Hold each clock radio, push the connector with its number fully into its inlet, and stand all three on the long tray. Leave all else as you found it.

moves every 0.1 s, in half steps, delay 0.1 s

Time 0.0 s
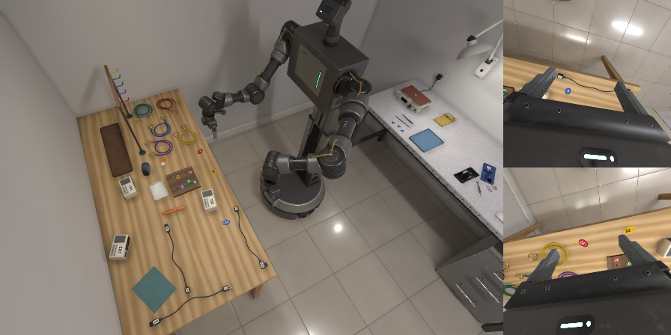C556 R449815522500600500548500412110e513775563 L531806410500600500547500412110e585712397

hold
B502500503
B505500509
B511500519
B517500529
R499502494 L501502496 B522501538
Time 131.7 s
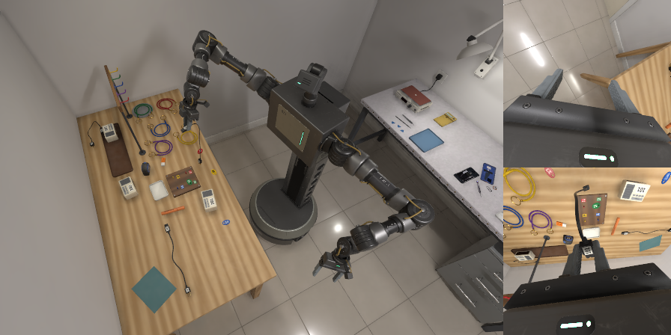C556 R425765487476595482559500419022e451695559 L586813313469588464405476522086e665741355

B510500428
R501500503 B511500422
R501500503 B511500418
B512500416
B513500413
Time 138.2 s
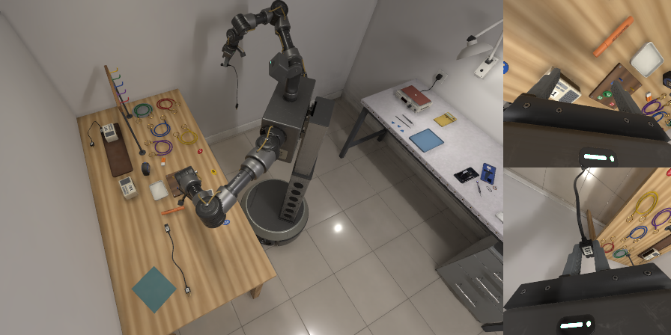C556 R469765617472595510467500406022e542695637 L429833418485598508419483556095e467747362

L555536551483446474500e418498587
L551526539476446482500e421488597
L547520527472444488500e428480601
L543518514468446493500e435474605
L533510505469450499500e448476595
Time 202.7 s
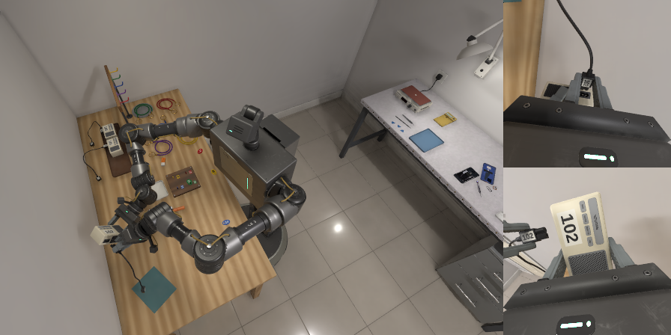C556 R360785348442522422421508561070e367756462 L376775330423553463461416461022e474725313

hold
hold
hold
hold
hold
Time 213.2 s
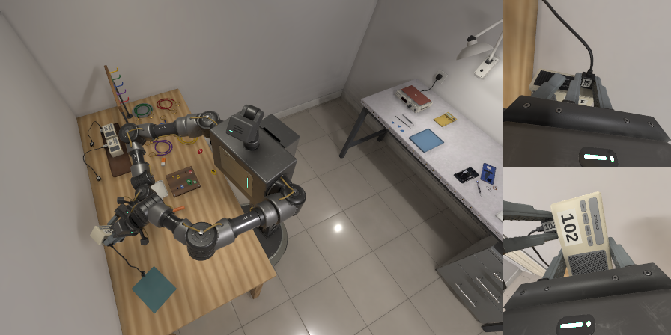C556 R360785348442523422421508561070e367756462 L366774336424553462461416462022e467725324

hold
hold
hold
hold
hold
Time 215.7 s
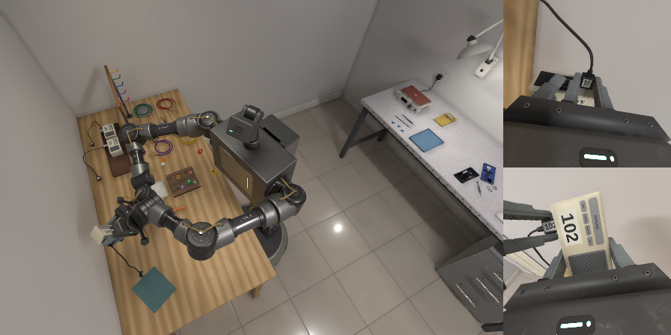C556 R360785348441522422422509561070e367756462 L367774336425553461461416462031e467725324

hold
L509492504
L519486511
L532476517
L543470519
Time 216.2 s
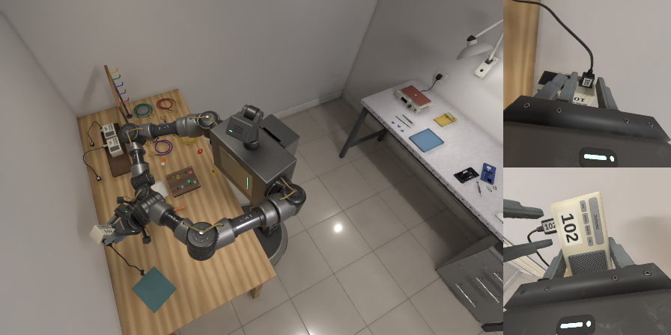C556 R359785348441522422422509562070e367756462 L369772337425553461461416462035e467724323

L557474509506498499500e518470483
R501498503 L567486494512496496500e529456474
R496496514500502500500 L568504471519492493500e540450464
R492496531502502497500 L564520454523488491500e544468455
R483496551504504493500 L560530446524486489500e545480453
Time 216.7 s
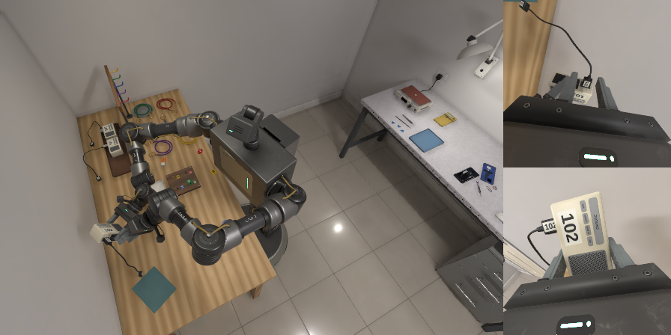C556 R359785351441523423422509562070e367756463 L385769335428559463460422452035e473715317

R476496568506506492500 L559532448522486488500e544488455
R471496584505506489500 L559534451522486488500e545498453
R470496593506508487500 L560534453522484488500
R469498597510510485500 L563534453523482487500e542498463
R469498597511512483500 L564534454522482486500e543490468
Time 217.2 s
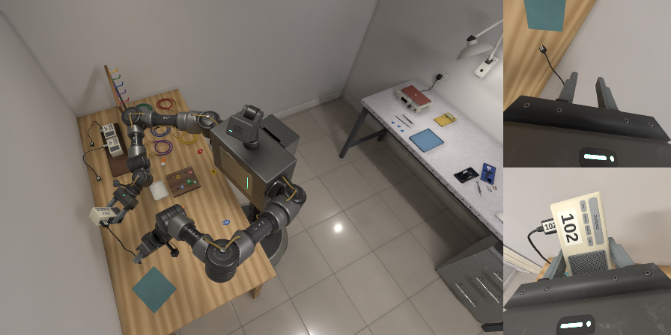C556 R352785371439533428427513567070e367749482 L401778321439573468461438432035e485713305

R466502602511516481500 L568532456521480487500e540498469
R462506604512518479500 L569532462521480487500e542508466
R461512606513520477500 L571530466521478487500e542494473
R462520604511524476500 L574530468519478486500e542488477
R462526604511528476500 L578526473519478486500e543496476
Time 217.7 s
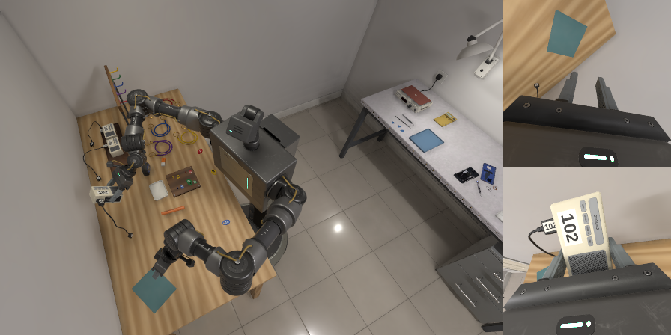C556 R342787399438552442442518579070e371739501 L419787310455585473470457415035e497712296

R459530605511530476500 L580526474519476486500e544504474
R460536600509532475500 L581524479519476486500e541492482
R461542599509534472500 L582524482518476483500e542484484
R459548598508538474500 L583522488518474483500e544494481
R460554596509542475500 L585520492517474485500e544502481
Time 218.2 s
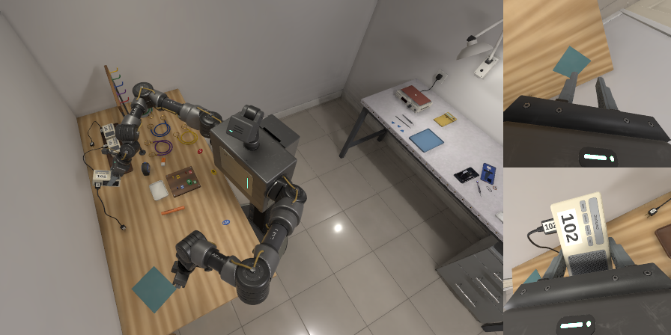C556 R332797426439572465472522594070e376737511 L441794304472594480486476404035e509711290

R462558590508544477500 L585518494517474485500e545490487
R463558588508546477500 L586516497518474483500e547486488
R463560588507548478500 L585514502518474483500e545494487
R464560587506550477500 L585514506517474485500
R465560585504554479500 L575512509514478486500
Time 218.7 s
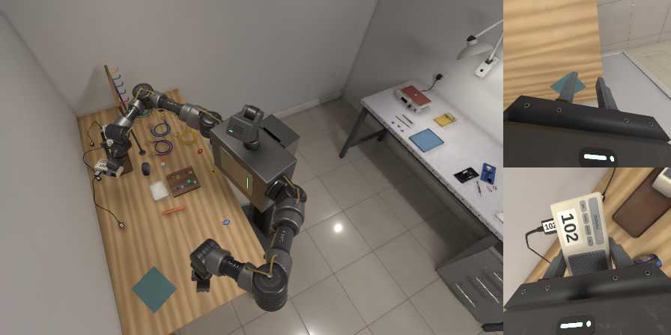C556 R321814451449586495519517597070e376738511 L463798304489599491508492401035e521709286

R467560586505556482500 L565510510512480486500
R468558584506556484500 L550506507511484488500
R468556584506558484500 L537504506508488491500
R469552575504556486500 L521502504
R473546566504550491500 L509502501501498498500
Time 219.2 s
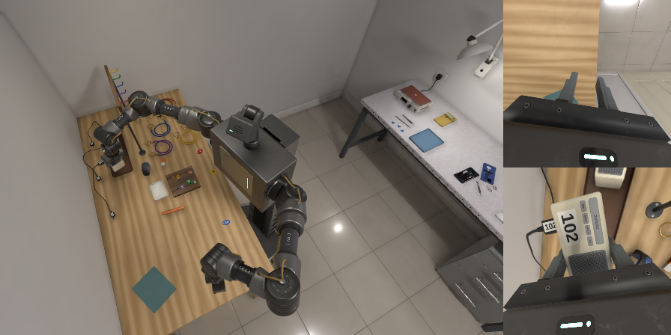C556 R313830474470593520567506574070e372743503 L477800306499600500523500403035e530711283

R478536555504542493500
R484526542503534495500
R488518528502524497500
R492512519501516498500
R498506511503508499500
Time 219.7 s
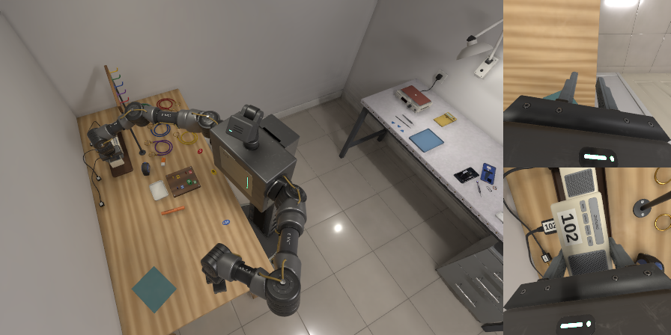C556 R308839486484594529588500548070e369749491 L478801306500600500523500403035e531712282

R499500504
hold
hold
hold
hold
R500506500
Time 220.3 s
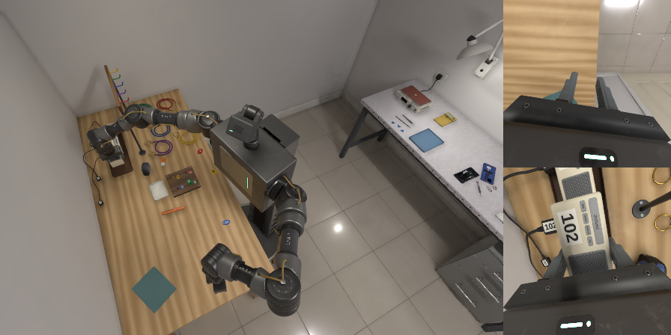C556 R307840487485594530589499546070e368751488 L478801306500600500523500403035e531712282

R497518501
R497532501
R497542501
R499552502501502503500
R499554502
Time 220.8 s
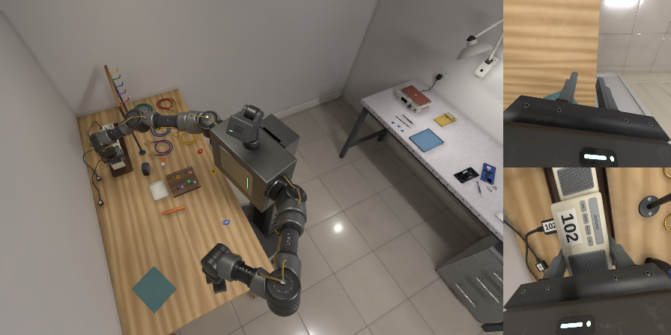C556 R307848487485594530589499546070e368755485 L478801306500600500523500403035e531712282

R500544500
R500530500
R500516500
R500508500
hold
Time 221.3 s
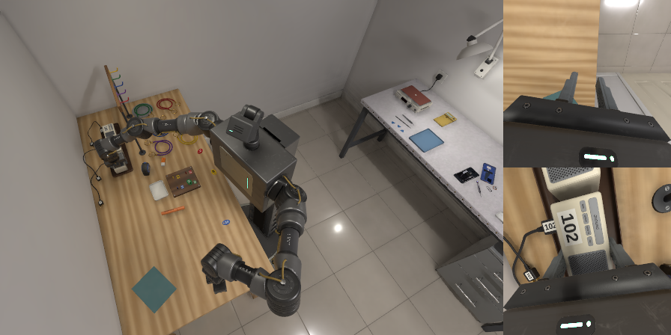C556 R307858488484594530589500545070e369763480 L478801306500600500523500403035e531711282

hold
hold
R500506500501500498516
hold
hold
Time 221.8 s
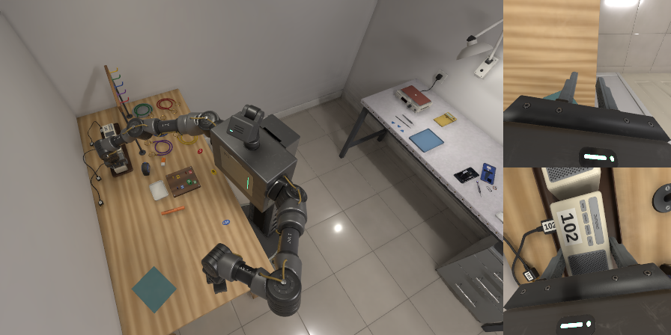C556 R307858487485594530589500545083e369764479 L478801306500600500523500403035e530712282

hold
R502488501
R503468499
R501444498e495450533
R500424500e496438536
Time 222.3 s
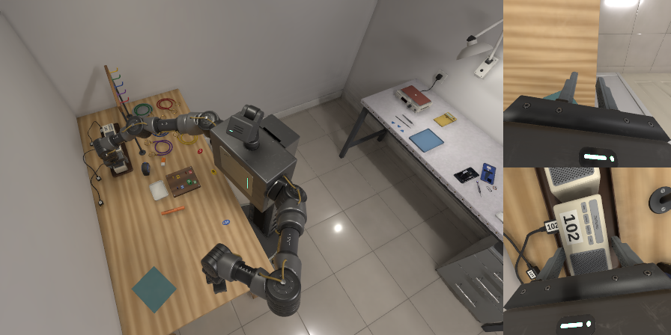C556 R307854487485594531589499545086e369762480 L478801306500600500523500403035e531712282

R502408487498498499500
R504400462494496498500
R504404433492496497500
R506418408493496496500
R507436392498496496500e489450430 Le500502500
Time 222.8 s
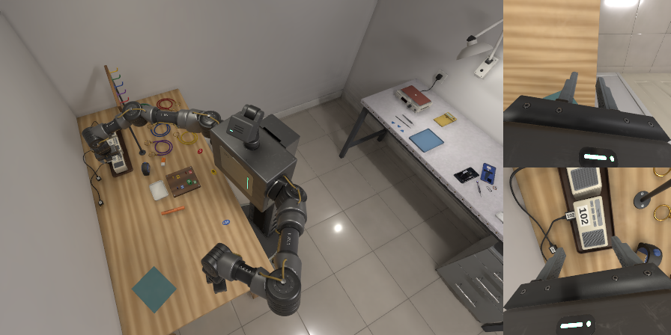C556 R307830478485595526588501548086e367746487 L478801306500600500523500403035e530712282

R507448382501498498500e490446407 Le500500500
R507458392504502501500e496456401
R507466403506504502500e502470400
R506474422506504502500
R504482440503504502500
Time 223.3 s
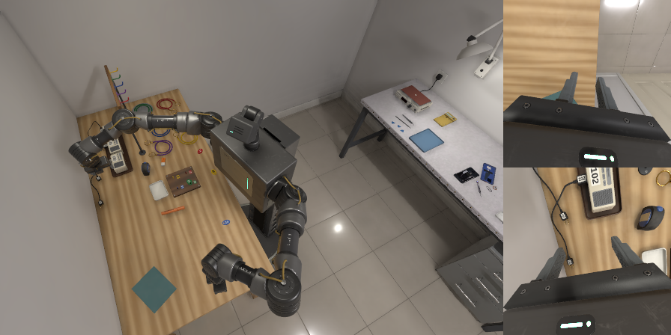C556 R309818449485595529588500548086e366734464 L478801306500600500523500403035e531712282

R503492463503504502500
R500496486
hold
hold
hold
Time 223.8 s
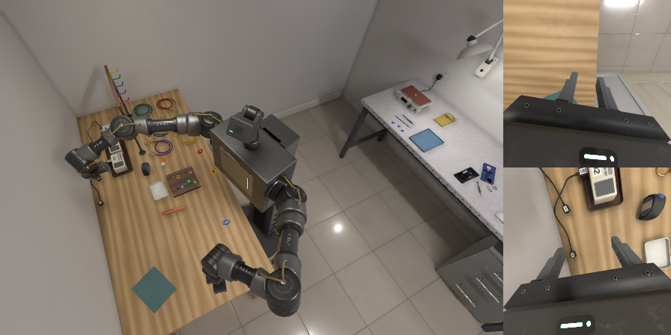C556 R309816443485594531589500546086e367734454 L478801306500600500523500403035e531712282

hold
R501500498
hold
hold
hold
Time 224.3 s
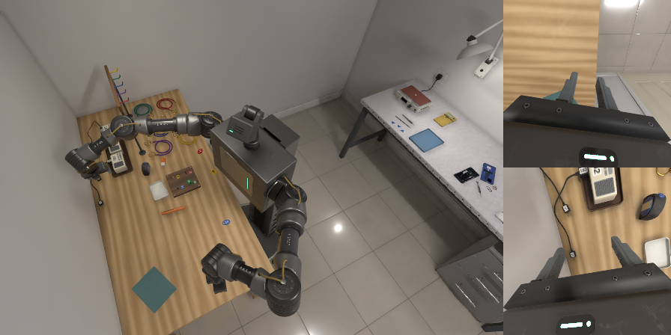C556 R309816442485594531589500546086e367734454 L478801306500600500523500403035e531712282

hold
hold
hold
hold
hold
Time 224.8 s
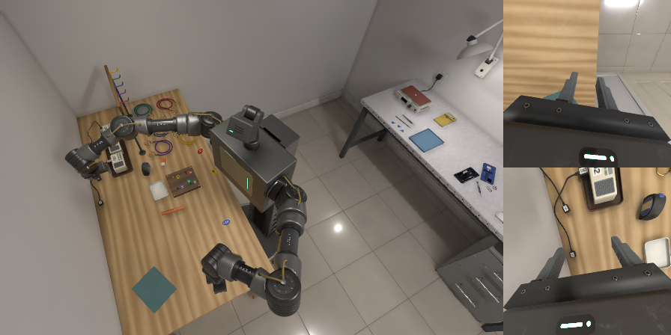C556 R309816442485594531589500546086e367734454 L478801306500600500523500403035e531712282

hold
hold
hold
hold
hold
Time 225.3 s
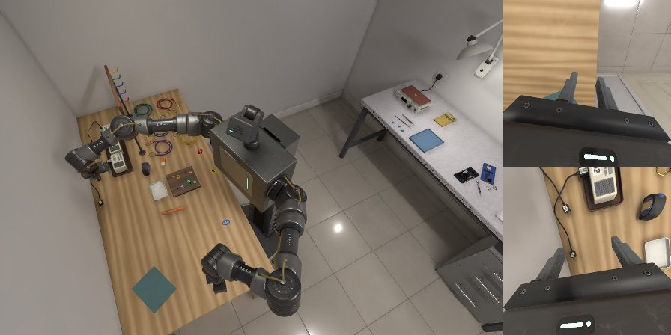C556 R309816442485594531589500546086e367734454 L478801306500600500523500403035e531712282

done
